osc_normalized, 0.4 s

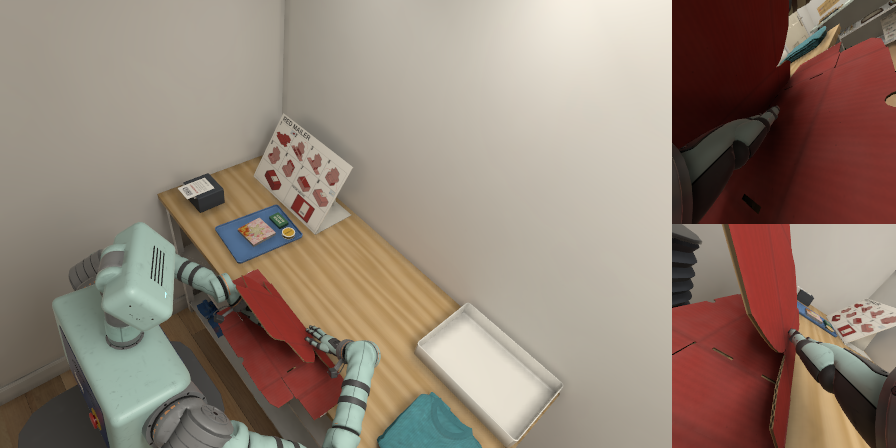R 481 -136 823, -22 16 -96, 21 97 12, 25, tips 48 87 61, 22 121 81, 4 128 86. L 407 57 778, 0 -24 -97, -72 68 -17, 25, tips 46 -87 63, 22 -121 82, 5 -129 85. Base. Camera 4 -562 2012, 52 48 -70, 75 -65 11

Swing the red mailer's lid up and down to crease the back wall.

[0.101, 0.009, -0.014, 0.059, -0.057, 0.038, 0.33, -0.004, -0.004, 0.008, 0.000, 0.000, 0.000, 0.000, 0.000, 0.000, 0.000, 0.000, 0.000, 0.000, 0.000, 0.000, 0.77, 0.000, 0.000, 0.000, 0.000, 0.000, 0.000, -0.007, -0.001, 0.002, 0.000, 0.000, 0.000]
